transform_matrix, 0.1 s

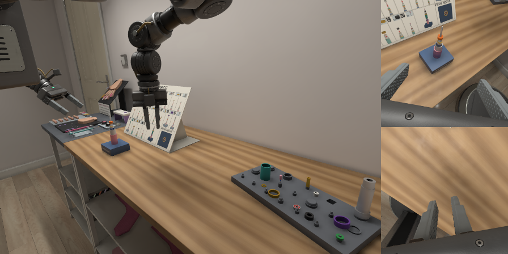R 444 -263 173, 1 0 -100, 32 -95 0, 22. L 542 130 210, 13 -72 -68, -98 -18 0, 110. Camera -221 -543 390, 93 21 -31, 20 -98 -5
right matrix: 0.947 0.322 0.006 0.444 0.322 -0.947 0.003 -0.263 0.006 -0.001 -1.000 0.173; gripper: 0.022
left matrix: 0.120 -0.984 0.134 0.542 -0.665 -0.180 -0.725 0.130 0.737 -0.002 -0.676 0.210; gripper: 0.110

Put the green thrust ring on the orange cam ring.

right matrix: 0.946 0.325 -0.004 0.416 0.325 -0.946 0.002 -0.314 -0.003 -0.003 -1.000 0.161
left matrix: 0.119 -0.984 0.134 0.542 -0.666 -0.180 -0.724 0.130 0.737 -0.003 -0.676 0.210
